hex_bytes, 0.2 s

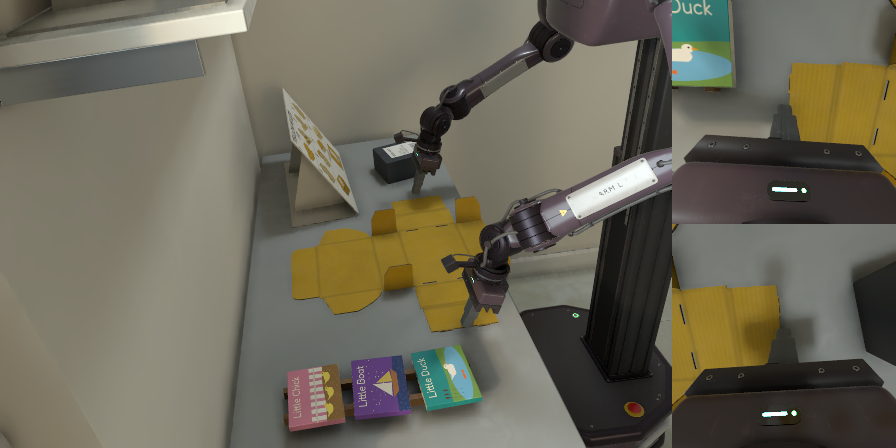R 127 820 1408, -31 95 -5, -8 3 100, 0. L 166 821 855, -31 95 2, -5 -3 100, 0. Base. Camera 850, -7 54 84, 99 13 0

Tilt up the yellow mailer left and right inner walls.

7BA8467F47CB7F8800FF17C37BF7FC822809800FFF800800800
